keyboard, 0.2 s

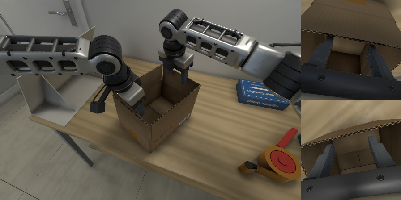R 100 362 439, 19 97 17, 69 -1 -72, 60. L -50 362 294, 18 97 18, -69 0 72, 60. Base. Head 0 49. Camera 561, 0 75 66, 100 0 0

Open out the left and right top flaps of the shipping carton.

R> d24 f14 w22 L> a22 f13 s22
